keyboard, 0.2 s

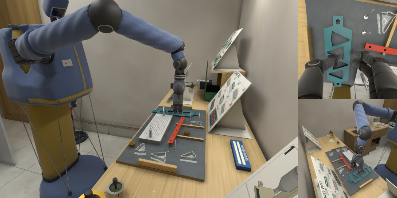R 171 367 937, 0 100 0, -25 0 -97, 29, tips 0 -27 177, 15 25 178, -15 25 178. Base. Camera 428, 0 31 95, 100 2 0

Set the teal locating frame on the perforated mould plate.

> a2 r6 w5 z19 thumb 0 -13 0 index 0 13 0 middle 0 13 0
